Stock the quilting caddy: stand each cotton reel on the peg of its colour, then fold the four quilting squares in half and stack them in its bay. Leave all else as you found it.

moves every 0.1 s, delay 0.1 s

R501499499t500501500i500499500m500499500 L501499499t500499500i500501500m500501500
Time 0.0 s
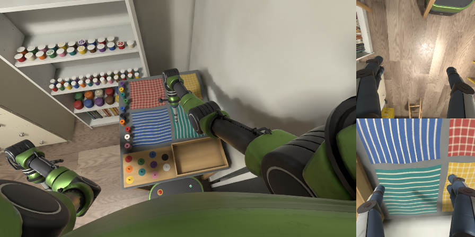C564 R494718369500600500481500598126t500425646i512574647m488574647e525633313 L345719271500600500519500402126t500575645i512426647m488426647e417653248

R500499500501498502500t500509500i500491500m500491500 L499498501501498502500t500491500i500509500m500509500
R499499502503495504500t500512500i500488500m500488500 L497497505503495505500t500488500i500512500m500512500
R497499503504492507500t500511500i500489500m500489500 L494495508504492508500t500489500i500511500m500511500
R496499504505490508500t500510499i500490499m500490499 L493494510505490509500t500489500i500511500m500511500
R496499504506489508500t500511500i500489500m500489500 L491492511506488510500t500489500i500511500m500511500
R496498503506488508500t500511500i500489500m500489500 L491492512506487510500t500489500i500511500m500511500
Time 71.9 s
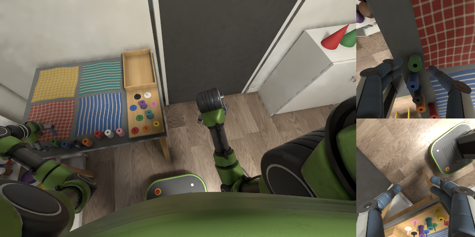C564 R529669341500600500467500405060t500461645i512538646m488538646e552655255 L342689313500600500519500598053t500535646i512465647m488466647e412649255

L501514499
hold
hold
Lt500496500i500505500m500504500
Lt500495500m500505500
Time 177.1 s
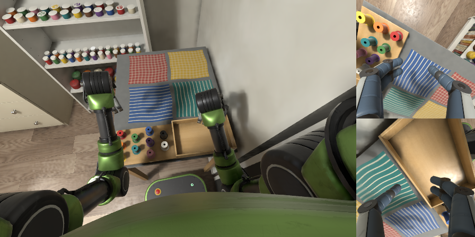C564 R526669336500600500467500406060t500461645i512538646m488538646e549655250 L423657343500600500449500586052t500535645i512466647m488466646e437652259

hold
R503500503t500505500i500495500m500495500 L507500502500501500500t500499500i500501500
R503500507500499500500t500508499i500494499m500494499 L512502505500502500500t500495499i500504499m500503500
R504501513t500503500i500497500m500497500 L521504510500504500500t500499500i500501500m500500501
R505502519500498500500t500508499i500494500m500494500 L530506514500506500500t500495500i500504500m500504500
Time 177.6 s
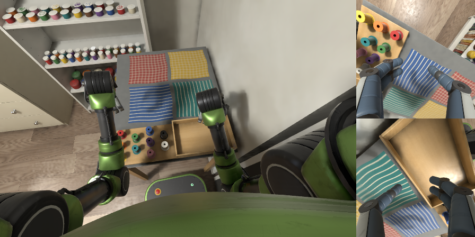C564 R527669337500600500467500406053t500465645i512535646m488535646e549655250 L425657344500600500450500586051t500534645i512467646m488466646e438652259

R507502524500498500500t500499501i500500501m500500501 L539508518500508500500t500502501i500499501m500500501
R509503528500497500500 L546509521500509500500
R509503530501497500500 L549510522500509500500m500499500
R509503531501497500500 L550510523501509500500i500499500
R509503531501497500500 L550511523501510500500
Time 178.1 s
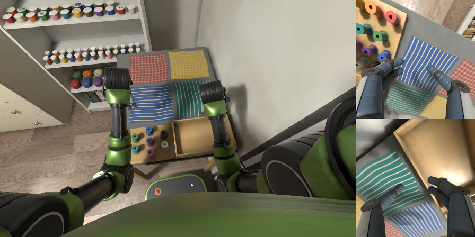C564 R531671348500600499471500404050t500466646i512533647m488533647e546655259 L442661353500600499460501592050t500534646i512467647m488467647e443650264

R509503531500497500500 L550511523501510499500
R510503531500497500500 L551510524500510499500
R510503531500497500500 L551510524500510499500
R509503531501497500500 L550510524501510500500
R509503531501497500500 L550510523501509500500
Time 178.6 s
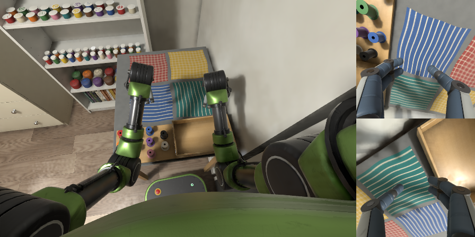C564 R534672360500600499474499403050t500466646i512533647m488533647e545654267 L461665362500600499472501596050t500534646i512467647m488467647e448648270

R509504531501497500500 L550510523501509500500
R509504531501496500500 L550510523501510499500
R508507530 L548511522500511499500
R508510529500497500500 L546513521500511499500
R506515526 L544519519
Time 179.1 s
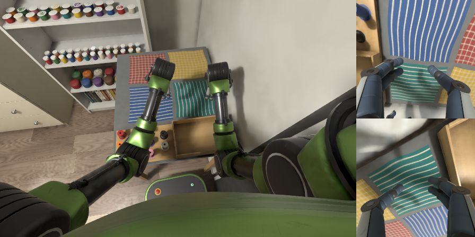C564 R538674373500600500479500402050t500466646i512533647m488533647e544652277 L481670371500600500485500599050t500534646i512467647m488467647e455643278

R505519523 L542526516501504500500
R503521518501500500500 L536530513
R502521514 L530531509
R500518509 L522527506
R500514506 L516521504
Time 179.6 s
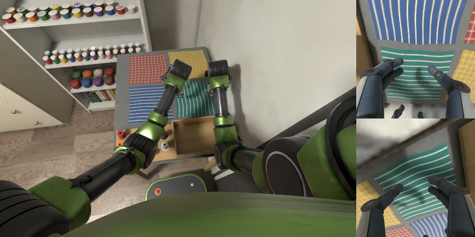C564 R540682382500600499480499402050t500466646i512533647m488533647e544651283 L497680378499600499492500600050t500534646i512467647m488467647e462637283

L509513502
hold
hold
R499500499
hold
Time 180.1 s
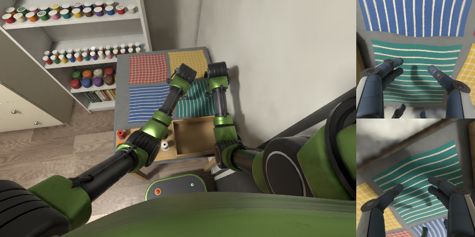C564 R540686384500600500480500402050t500466646i512533647m488533647e544651283 L501686380499600500492500600050t500534646i512467647m488467647e465636284

hold
hold
hold
R498498499 L498499499
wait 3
R499499499
hold
hold
R499501499 L499502499
R499504499 L499505499
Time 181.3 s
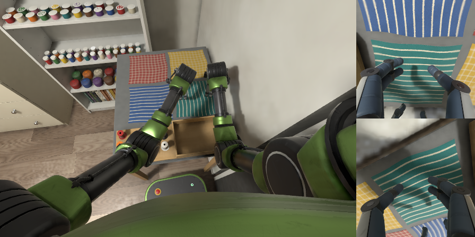C564 R539686384500600500480500402050t500466646i512533647m488533647e544651283 L501686380499600500492500600050t500534646i512467647m488467647e464636284

R499509498 L499509499
R499513497 L498513499500500499500
R499517496 L498517499
R499519497 L498519499
R499519497 L499519499
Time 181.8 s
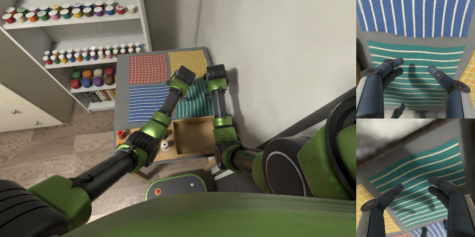C564 R539690384500600500480500402050t500466646i512533647m488533647e544651282 L501690380500600500492500600050t500534646i512467647m488467647e464636284

R500517498 L499518499
R500514498 L499514499
R500511499 L499510499
L499506499
hold
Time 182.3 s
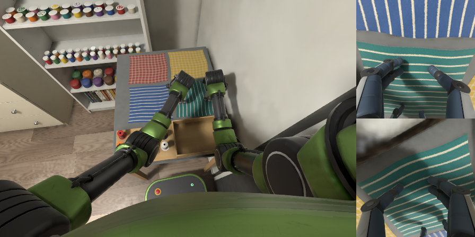C564 R539697383500600500480500402050t500466646i512533647m488533647e545652280 L501697380500600500492500600050t500534646i512467647m488467647e464636284

hold
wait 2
R499501499 L499500499
R499502499 L499502499
R499503499 L499503499
R499503499 L499503499
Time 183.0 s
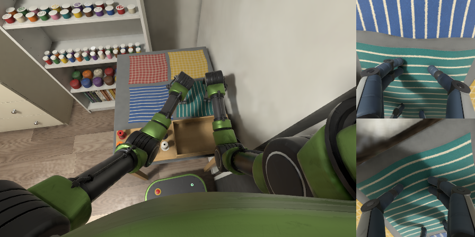C564 R539698383500600500480500402050t500466646i512533647m488533647e545652280 L501698380500600500492500600050t500534646i512467647m488467647e464636285

R499504499 L499504499
hold
L499503499
R500503499
hold
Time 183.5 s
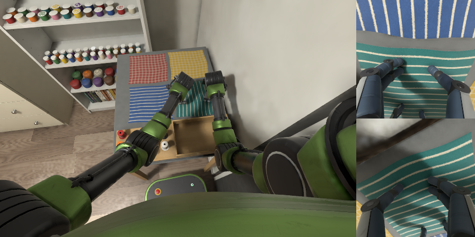C564 R539699384500600500480500402050t500466646i512533647m488533647e545652281 L501698381500600500492500600050t500534646i512467646m488467646e464636286

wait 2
Rt500503500i500497500m500497500 Lt500498500i500503500m500503500
R499502499t500510498i500492499m500492499 Lt500490498i500508499m500507499
Rt500520494i500484497m500484497 Lt500479494i500515497m500515497
Rt500527490i500478494m500478494 Lt500472490i500522494m500521494
R500502499t500521493i500482495m500481495 Lt500478492i500520495m500519495
R500501499t500488505i500507503m500507503 Lt500513505i500495503m500493503
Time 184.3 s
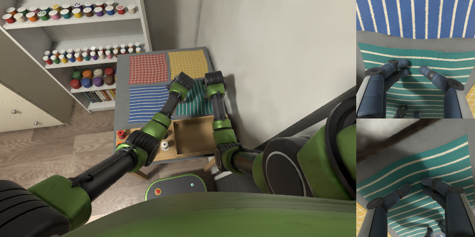C564 R539699384500600500480500402012t500488639i512517643m488517643e545651281 L500699380500600500492500600013t500512639i512482643m488483643e464636285

R499498499 Lt500520508
Ri500514504 L500498498500500500500i500485505
R499500498t500490502i500511502m500511502 Lt500509502i500488503m500489502
Rt500494501i500508501m500509501 Lt500505501i500490502m500491502
Rt500495501i500506501m500508501 Lt500505501i500491502
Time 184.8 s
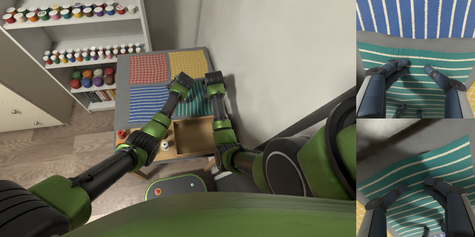C564 R539699384500600500480500402035t500474645i512526646m488525646e545652281 L501698380500600500492500600034t500526645i512476646m488475646e464636285

Rt500496501i500505501m500507501 Lt500504501i500491501m500494501
Rt500498500i500502501m500503501 Li500493501m500495501
R500499498t500504499i500498500m500498500 L499500497t500502500i500494501
R500495498t500508498i500495499m500494499 L499496497t500505500i500492501m500493500
R500494499t500505499i500498500m500497500 L499495499t500514500i500484500m500485500
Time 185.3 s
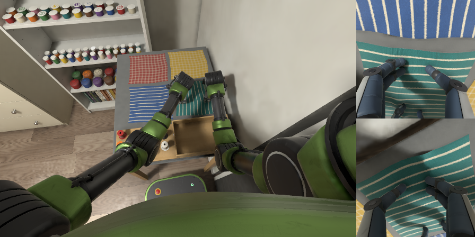C564 R539698384500600500480500402037t500473645i512527646m488528646e545652281 L501698380500600500492500600042t500529646i512470647m488471647e464636285

R500493501499500500500t500494500i500505500m500505500 L499495502499500500500t500510500i500484500m500488500
Rt500485502i500512501m500512501 L499496505t500506500i500494500m500495500
R500497502t500485501i500512500m500512500 L498497505i500502500m500501500
Ri500508500m500508500 Li500506500m500503500
L499499501
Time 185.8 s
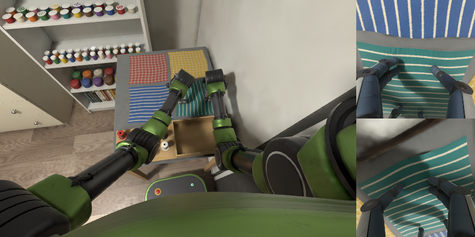C564 R539697384500600499480499402054t500464646i512535647m488535647e545651282 L500697381500600499492501600063t500539646i512459647m488460647e464635286

hold
hold
R499500499 L499500499
R499502499 L499502499
R499503499 L499503499
R499504499 L499504499
